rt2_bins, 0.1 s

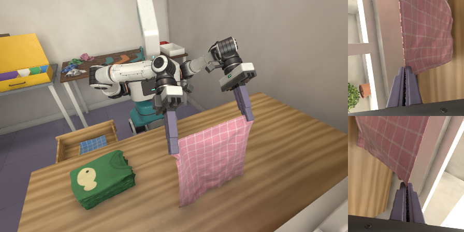R 712 -184 1097, 72 -27 -64, 68 8 73, 2. L 714 94 1101, 71 -15 -69, -70 -3 -71, 2. Base. Camera 1014 -312 1450, -74 34 -59, 45 89 -6

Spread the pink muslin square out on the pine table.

0 122 128 121 129 130 128 255 122 128 121 128 129 128 255 128 128 128
